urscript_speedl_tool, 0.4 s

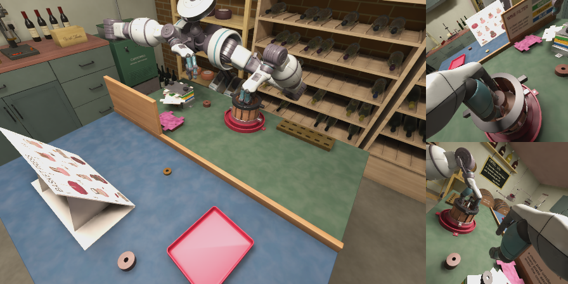R -104 467 1025, 21 91 -37, 45 -42 -79, 23, tips 21 28 153, 22 88 155, 9 55 92. L 175 549 895, -6 99 8, 68 -2 73, 24, tips 22 -26 153, 22 -87 155, 9 -55 79. Base. Camera 660, 1 67 74, 100 -1 0

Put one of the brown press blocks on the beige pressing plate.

speedl(in_tool([0.053, -0.028, 0.094, 0.34, 0.08, 0.06]), a=5) # right
rq_move(176) # right
set_thumb([0.000, -0.025, 0.000]) # right
set_index([-0.003, 0.026, 0.000]) # right
set_middle([0.000, 0.000, 0.000]) # right
speedl(in_tool([0.000, 0.000, 0.000, 0.00, 0.00, 0.00]), a=5) # left
rq_move(200) # left
set_thumb([-0.002, 0.036, 0.005]) # left
set_index([-0.005, -0.037, 0.008]) # left
set_middle([0.000, 0.000, 0.000]) # left
set_base([0.000, 0.000, 0.000])
